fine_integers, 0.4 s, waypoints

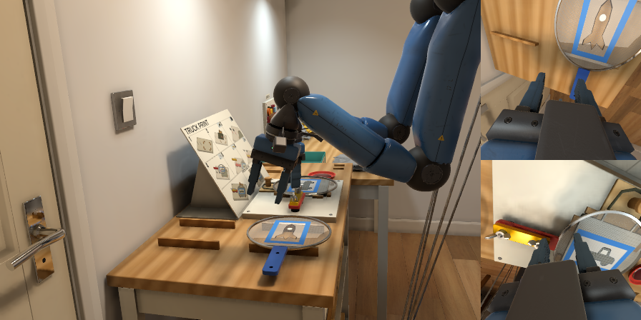R 469 -66 74, 1 0 -100, 50 -87 0, 44. L 471 282 150, 29 5 -96, -96 2 -29, 54. Base. Camera 257 1169 443, 28 -93 -23, -96 -27 -6
46939,-6596,7369,30340,8107,145,4379,47093,28200,15008,-20309,20524,-2479,5362,0,0,0

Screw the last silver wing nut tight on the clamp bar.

44057,-5422,7316,30039,9212,0,4384,47045,28101,15003,-20300,20516,-2479,5362,21,-66,-4
